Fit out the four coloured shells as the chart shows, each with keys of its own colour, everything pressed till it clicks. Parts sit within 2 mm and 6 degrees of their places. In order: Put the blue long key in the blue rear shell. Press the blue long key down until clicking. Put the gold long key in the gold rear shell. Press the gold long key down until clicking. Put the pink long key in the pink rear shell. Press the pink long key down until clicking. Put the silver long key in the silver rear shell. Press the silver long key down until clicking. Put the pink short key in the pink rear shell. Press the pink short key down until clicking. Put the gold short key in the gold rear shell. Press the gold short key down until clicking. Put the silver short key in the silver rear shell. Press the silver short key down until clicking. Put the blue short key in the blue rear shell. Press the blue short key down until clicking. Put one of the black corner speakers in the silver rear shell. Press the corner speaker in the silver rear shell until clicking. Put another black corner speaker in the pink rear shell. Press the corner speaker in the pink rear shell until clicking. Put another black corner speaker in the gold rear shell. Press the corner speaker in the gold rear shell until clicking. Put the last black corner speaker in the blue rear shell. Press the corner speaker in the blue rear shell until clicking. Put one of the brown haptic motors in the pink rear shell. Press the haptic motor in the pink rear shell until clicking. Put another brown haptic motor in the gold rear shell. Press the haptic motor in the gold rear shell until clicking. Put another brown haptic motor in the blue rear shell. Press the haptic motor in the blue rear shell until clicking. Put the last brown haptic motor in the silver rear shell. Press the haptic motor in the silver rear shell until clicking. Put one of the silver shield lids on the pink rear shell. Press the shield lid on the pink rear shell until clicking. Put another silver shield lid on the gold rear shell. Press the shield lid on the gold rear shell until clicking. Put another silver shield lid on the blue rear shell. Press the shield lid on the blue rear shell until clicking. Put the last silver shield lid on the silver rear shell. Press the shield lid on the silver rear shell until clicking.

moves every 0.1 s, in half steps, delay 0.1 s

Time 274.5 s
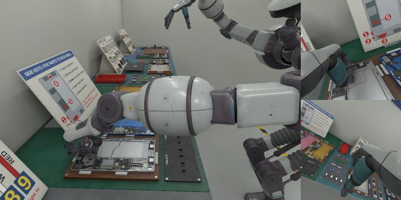C524 R549521594501600500400501510119t521486652i530630654m506630655e653530645 L447609386491598518599508507000t524455633i527432637m509445584e586540339

hold
Lt500502500i500498500
Lt500502500
Lt500504500i499496500
Li499495500
Lt500502500i499495500
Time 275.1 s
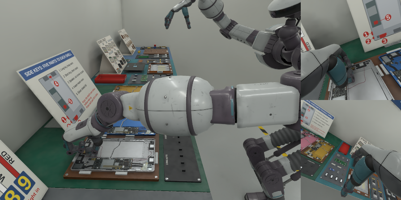C524 R549521594501600500400501510119t521486652i530630654m506630655e653530645 L447609386491598518599508507000t524458634i527429636m509445584e586540339

Lt500499500i500498500
Lt500499500
L500496502492500504500i500501500
L500492504486498510500
L498490506482498512500i500499500m500500503
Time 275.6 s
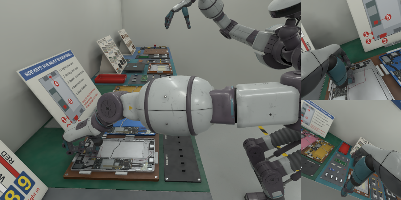C524 R549521594501600500400501510119t521486652i530630654m506630655e653530645 L447609386490598516599509507003t524459634i527425636m509445584e586540339

L494496506482498510500i500499499m500501505
L482500510488498506500m500500506
L476502509t500499500m500500505
L482502506
L494502502
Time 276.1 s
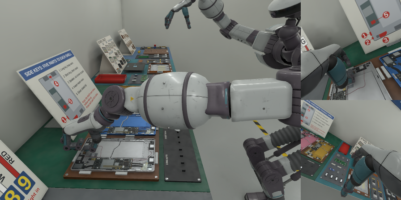C524 R549521594501600500400501510119t521486652i530630654m506630655e653530645 L444608388483598504598517507003t524459634i527425635m509446591e584538341

L500506500m500500501e500494502
L500510500
L500512500
L500516500
L498518500
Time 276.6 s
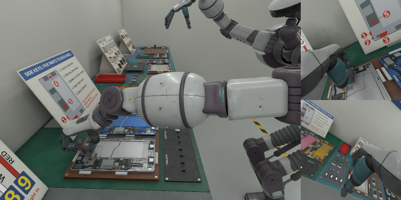C524 R549521594500600500400500510119t521486652i530630654m506630655e654530645 L443609388483598504598517507001t524457633i527425635m509446593e583538342

L498520498t501502501
L498520498
Lt501503503
Lt500504503
Lt500504504
L498514500
L498502500t501505504
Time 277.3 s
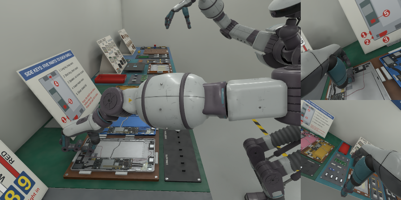C524 R549521594500600500400500510119t521486652i530630654m506630655e654530645 L443609388483598504598517507001t524457631i527425635m509446593e583538342

L502486500t501507504i500498500
L518472506t501508503
L538464517500500500500t500504501
L563468529500498498500t499499499e533478469
L585480538500498496500t499497498e541478463
